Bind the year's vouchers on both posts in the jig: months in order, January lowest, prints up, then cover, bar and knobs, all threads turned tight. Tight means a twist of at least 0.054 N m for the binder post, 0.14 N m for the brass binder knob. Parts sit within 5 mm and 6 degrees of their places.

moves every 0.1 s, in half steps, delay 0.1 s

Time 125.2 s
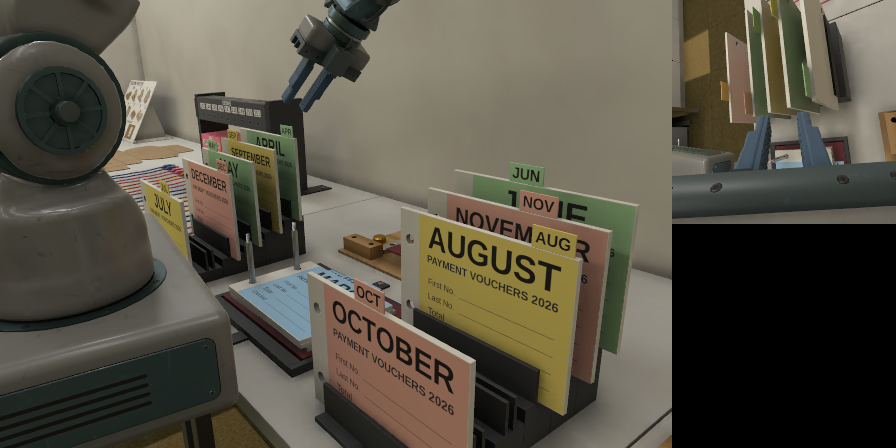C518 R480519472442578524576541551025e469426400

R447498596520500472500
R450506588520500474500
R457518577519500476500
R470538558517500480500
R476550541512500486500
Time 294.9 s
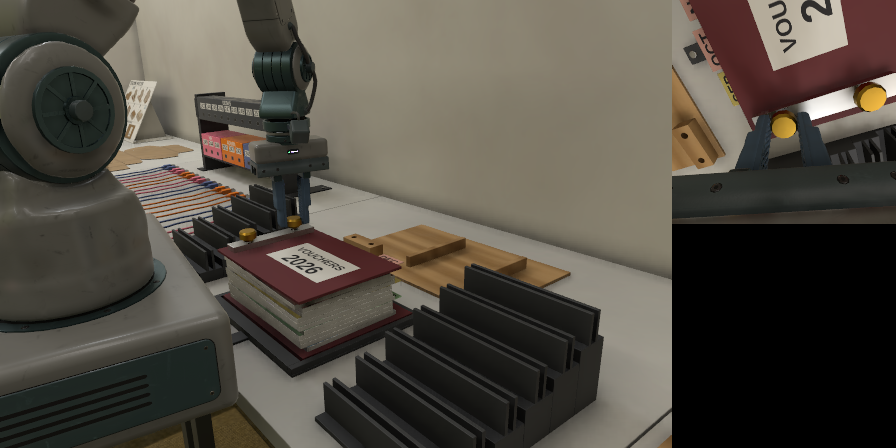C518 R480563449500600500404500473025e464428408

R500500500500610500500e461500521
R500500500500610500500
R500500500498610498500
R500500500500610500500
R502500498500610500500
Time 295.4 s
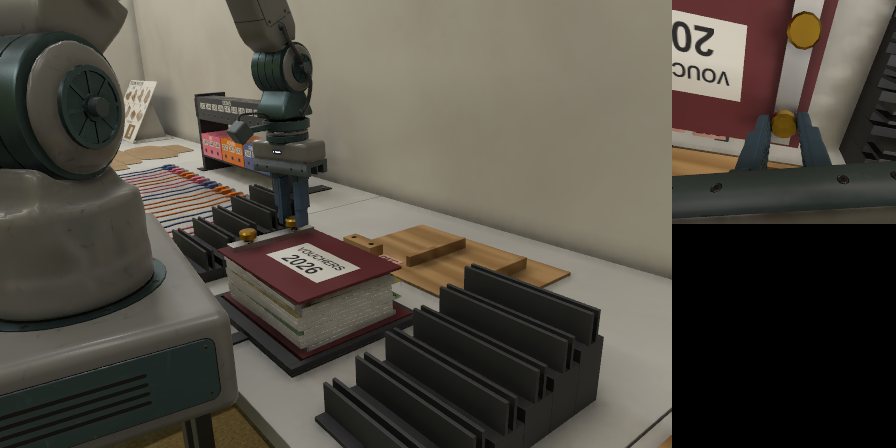C518 R480563449500600500429500570025e454428413

R500500500498610500500
R500500500498612498500
R500500498500612498500
R500500498500610500500
R500500500500610500500
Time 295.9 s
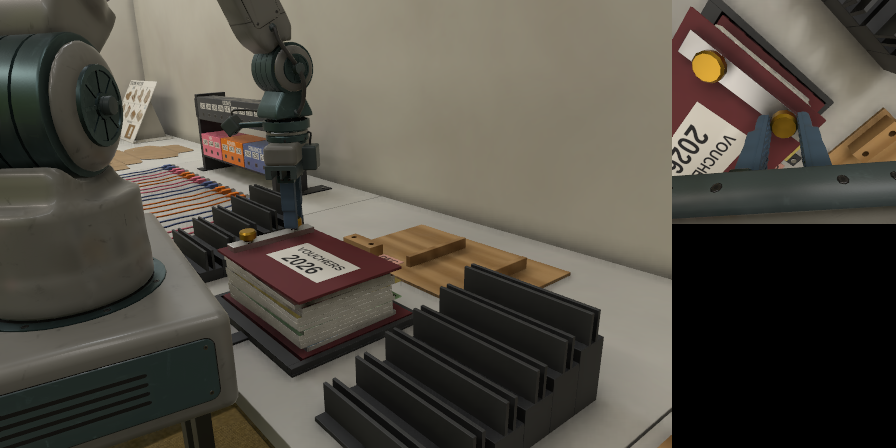C518 R480563449500600500525500597025e446430417

R500500500498610500500
R500500500498610500500
R500500498500612500500
R500500498500612500500e455520522
R500500500500610500500
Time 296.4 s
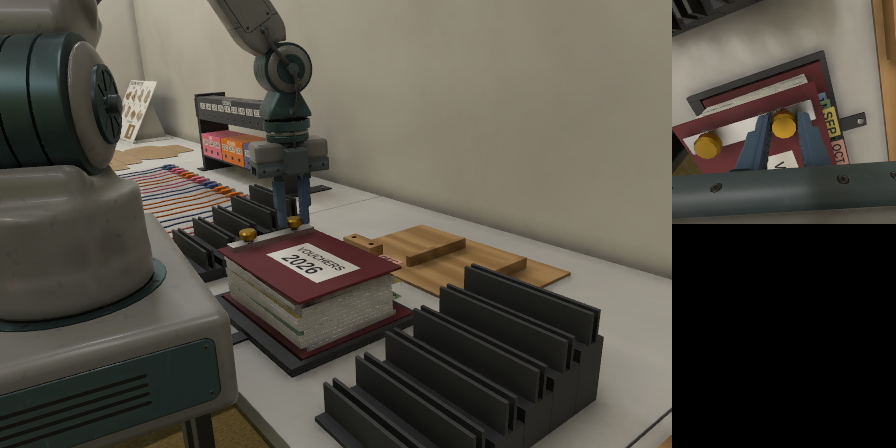C518 R480563449500600500596500527025e436433422

R500500500498610500500
R500500500500612500500
R500500500500604500500
R500500500500564500500
R500500500500522500500
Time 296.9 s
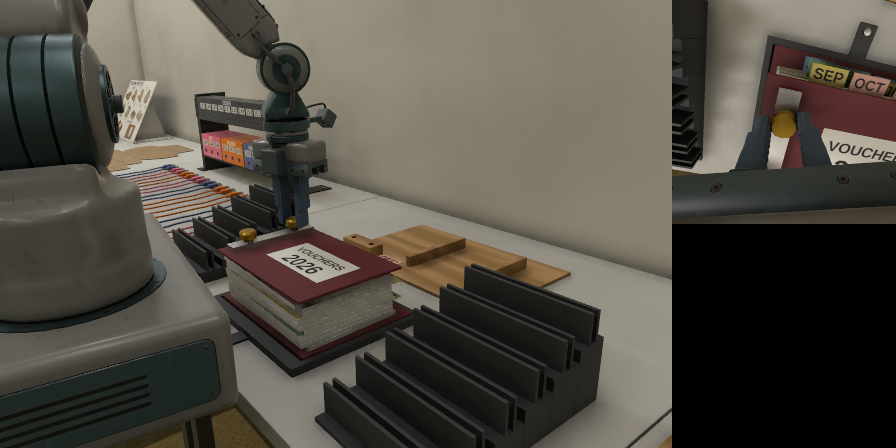C518 R480563449500600500576500435025e425440428

hold
R500500500500500500500
hold
R500500500500500500510
R500500500500500500508
hold
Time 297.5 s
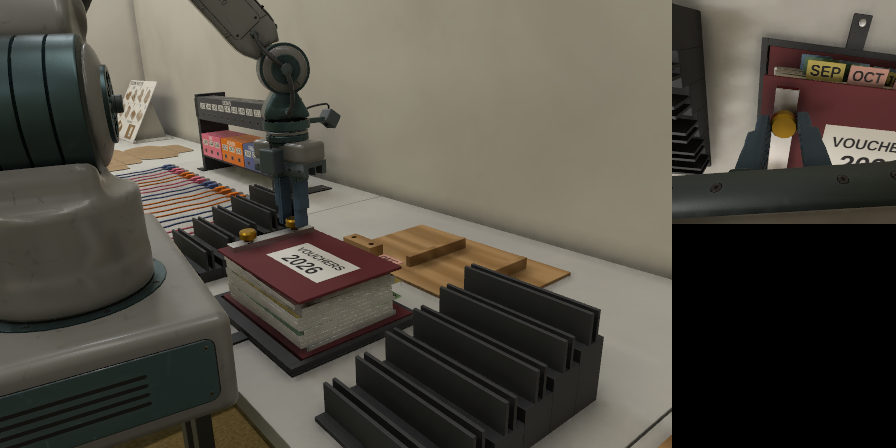C518 R480563449500600499574500432034e424440428

hold
R500500498500492500500
R500500498500454500500
R500498498500412500500
R502498498500392500500
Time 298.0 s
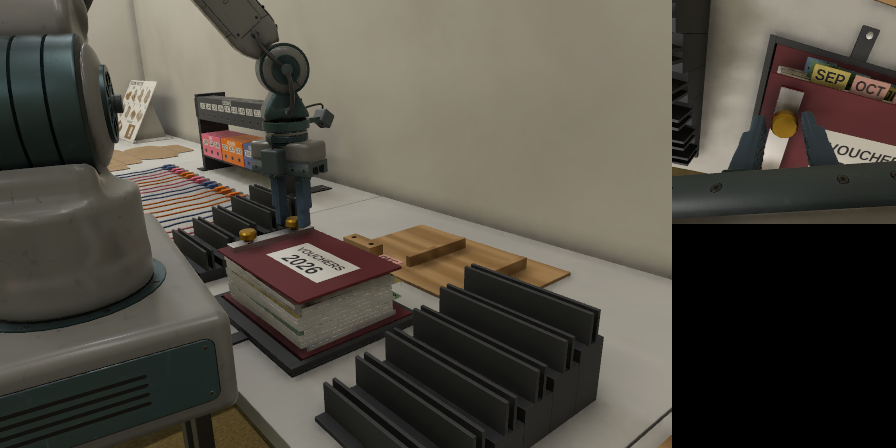C518 R480563449500600499587499451033e425439428

R500500500500388500500e537478483
R500500502500390500500
R500500500500390502500
R502498498500388502500
R500498498500388500500
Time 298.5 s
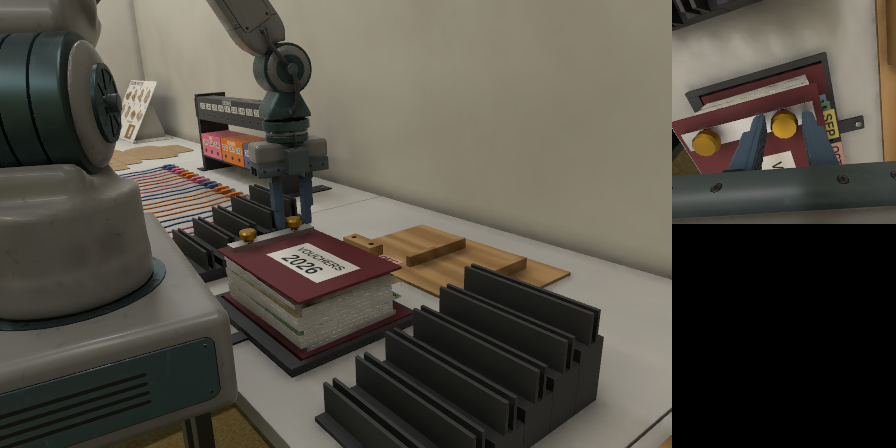C518 R480563448500600499586500551033e436433422

R498500500500390500500
R500500500500390500500
R502500500500390502500
R500500500500390502500
R500500500500390500500
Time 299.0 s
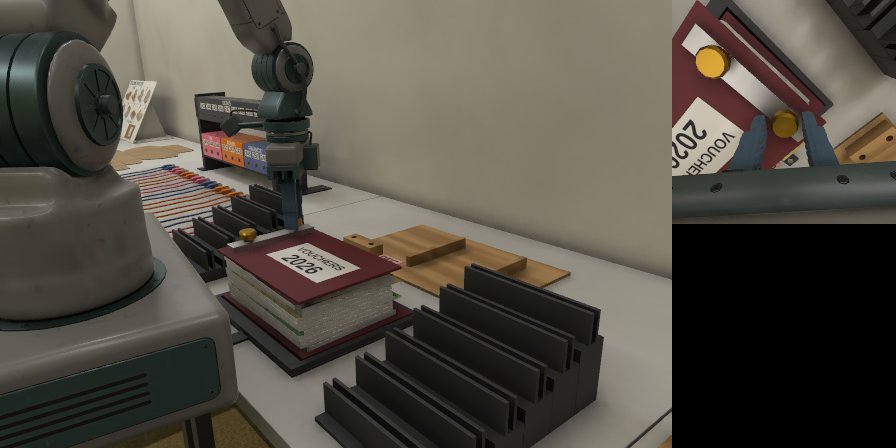C518 R481563448500600500499500600033e446430417

R500500500500388500500
R500500500500388500500
R500498500500390500500e524498485
R500498500500390500500
R498500500500390500500
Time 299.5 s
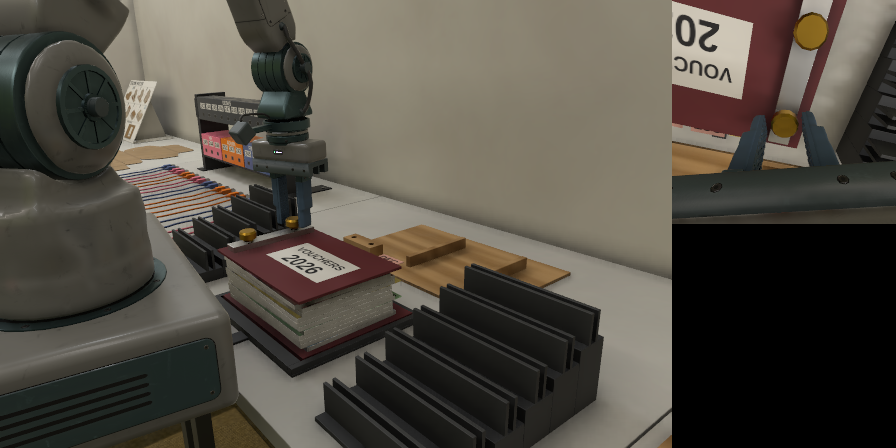C518 R480563449500600500413500549033e455428412

R500500500500390500500
R500500498498390500500
R500500500498390500500
R500500500500390502500
R500500500500388502500
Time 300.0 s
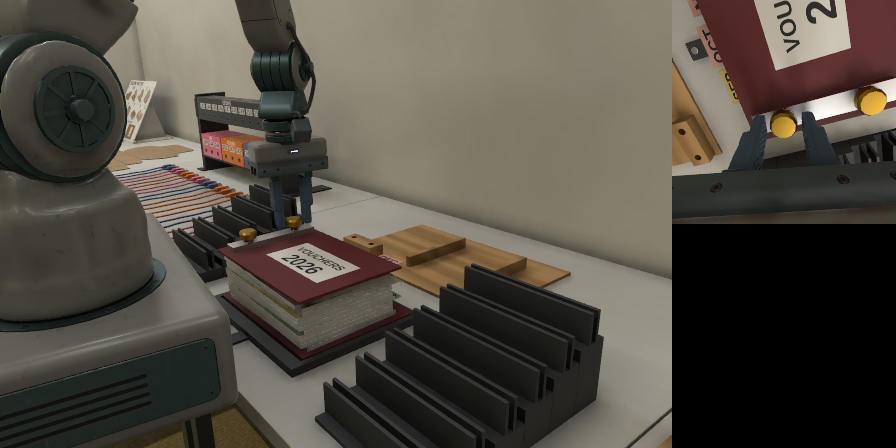C518 R480563449501600499414500450033e463428408

R500500498500388500500
R500500500500390500500
R500500500500390500500
R500500500500390500500e530506484
R500500498500390502500
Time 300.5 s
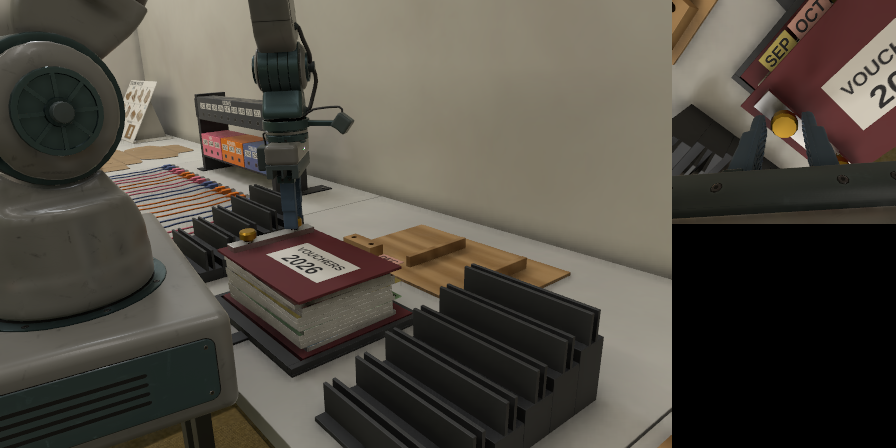C518 R480563449501600499500499400033e473429404

R500500498500390502500
R502500500502390500500
R500500500500388500500e532510484
R498500500500396500500
R500500500500436500500
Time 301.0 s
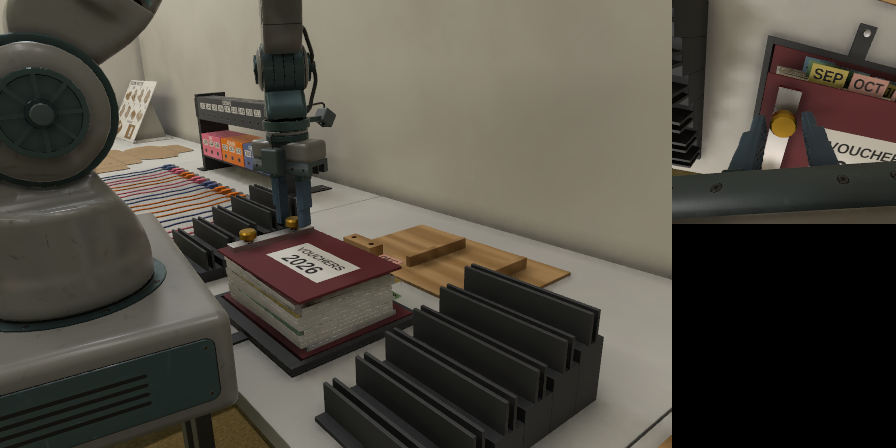C518 R480563449501600499586499450033e483432399

R500500498500478500500
R500500500
R500500500500502500467
hold
hold
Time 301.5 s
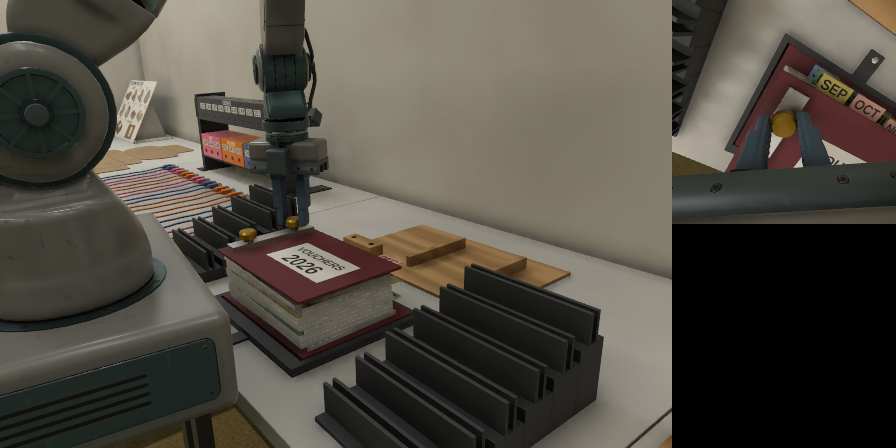C518 R480563449501600500594499467024e485433398

hold
R500500500500508500500
R500500500500546500500
R500500500500588500500
R500500500500606500500
R500500500500610500500
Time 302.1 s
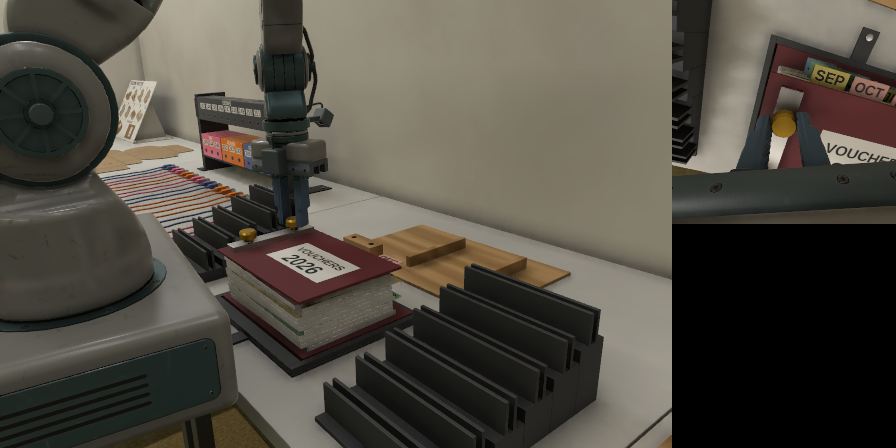C518 R480563449500600499578499437024e482432399

R500500500500612500500
R500500500500612500500
R500500500500610500500
R500500500500610500500
R500500500500612498500e459494521
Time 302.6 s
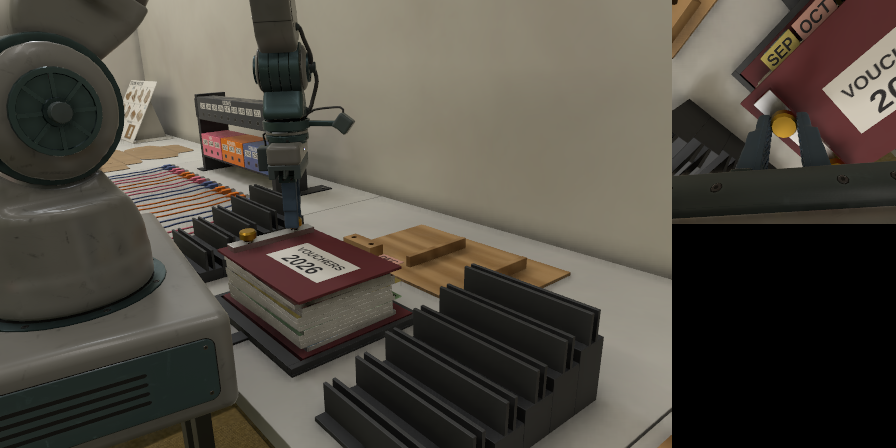C518 R480563449500600500485500401024e473429404

R500500500500612498500
R500500498500610500500
R500500498500610500500
R500500498500610500500
R500500498498610500500
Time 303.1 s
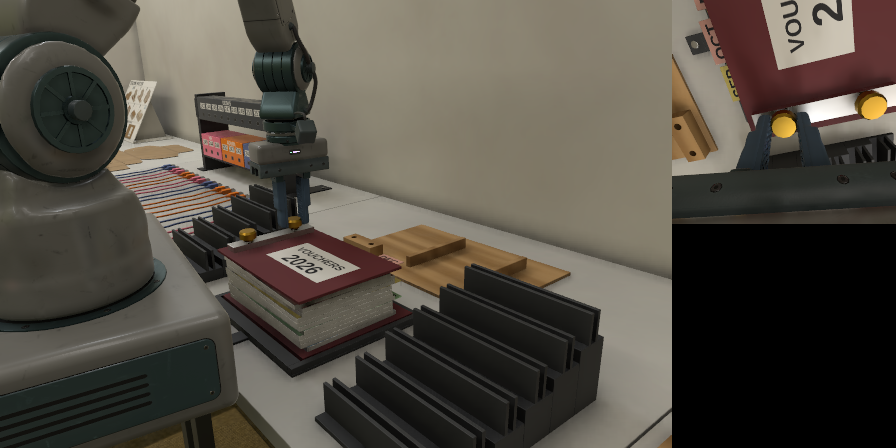C518 R480563449500600500407500464024e464428408

R500500498498610500500
R500500498500610498500
R500500498500612498500e459502521
R500500498498612500500
R500500498498610500500
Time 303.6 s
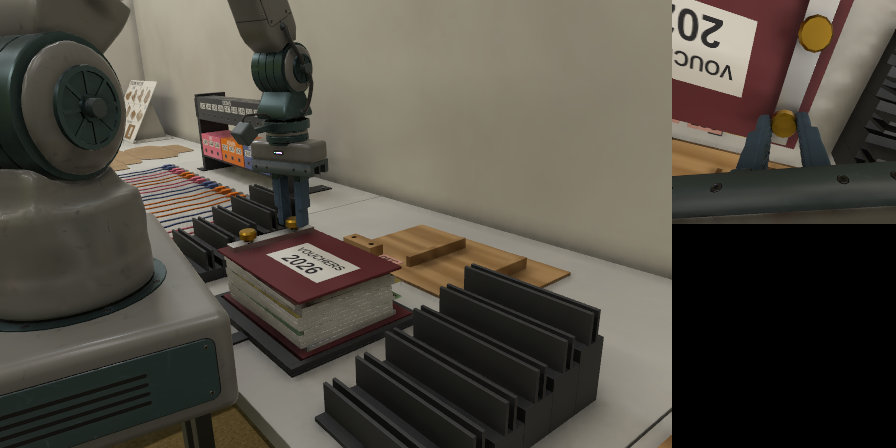C518 R480563449500600500422500562024e455428412

R500500498498610500500
R500500498498610500500
R500500498498610500500
R500500498500610500500
R500500498500612500500
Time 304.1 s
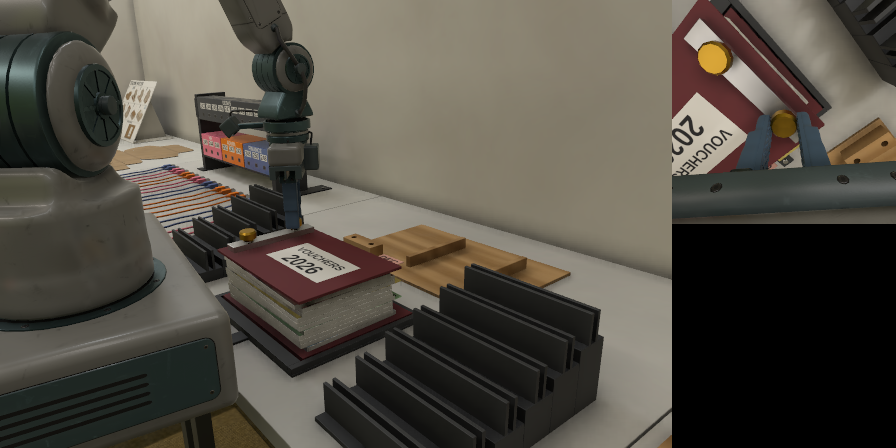C518 R481563449500600500514500599024e446430417

R500500498498612500500
R500500500498610500500e452518524
R500500500498610500500
R500500498500610500500
R500500498500612500500
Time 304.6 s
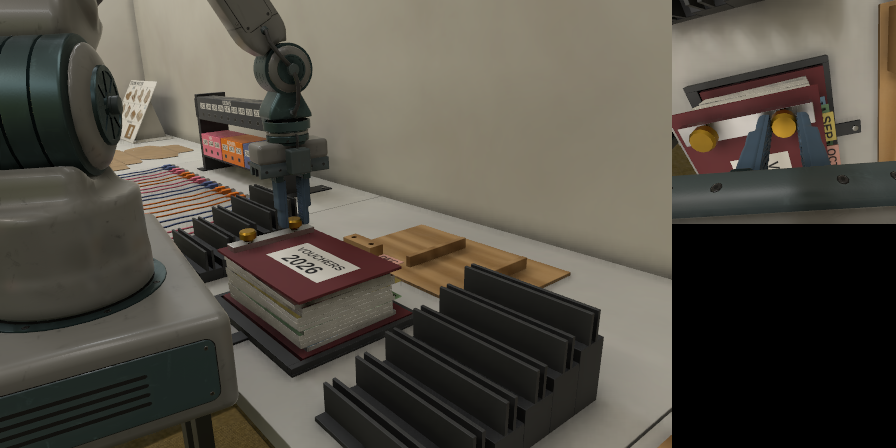C518 R480563449500600500593500537024e435434422

R500500500500612500500
R500500500500610500500
R500500500500602500500
R500500500500564500500e470520516
R500500500500524500500
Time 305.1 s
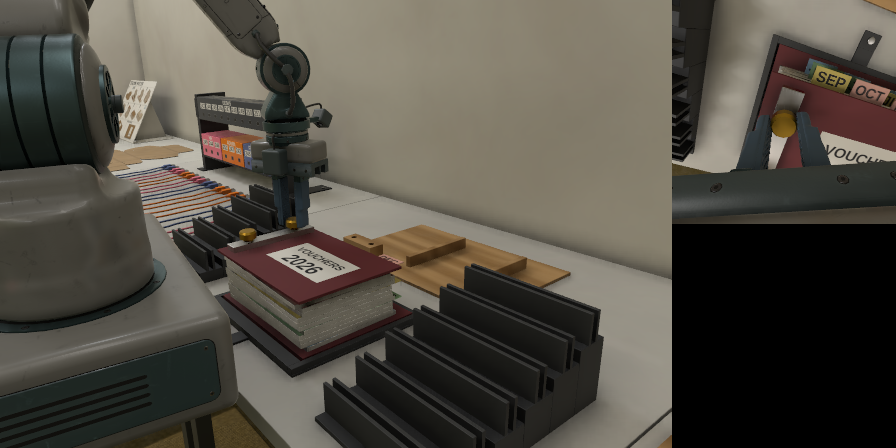C518 R480563449500600500580500440024e425439428

hold
hold
R500500500500500500510
R500500500500500500509
hold
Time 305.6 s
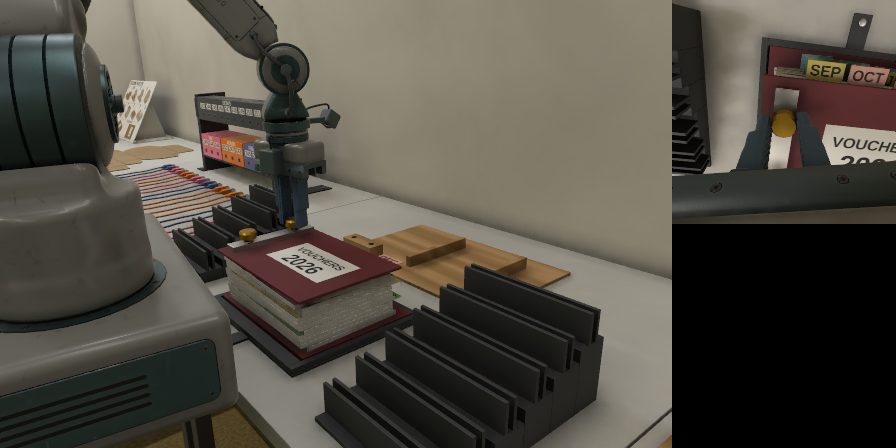C518 R480563449500600500573500432026e423441429

hold
R500500498500492500500
R500500498500454500500
R500500498500412500500
R500498500500392500500
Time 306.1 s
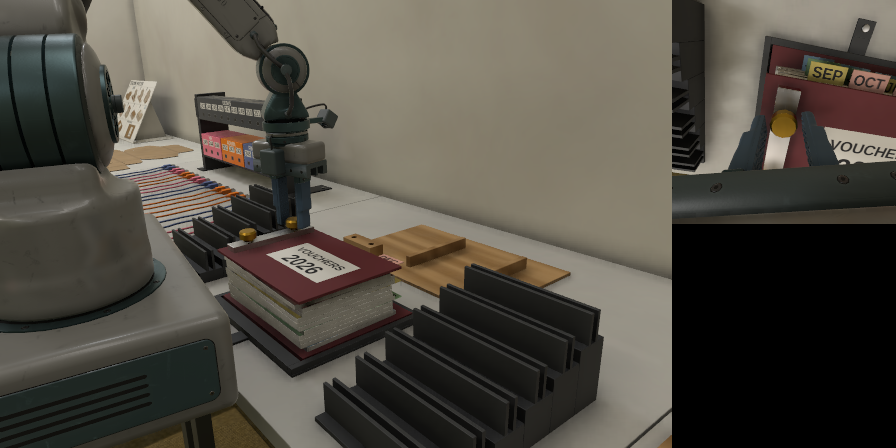C518 R480563448500600500582500443033e424440428

R500498500500388500500
R500500500500388500500
R500500498500390500500
R500498500500390502500
R500498500500390502500
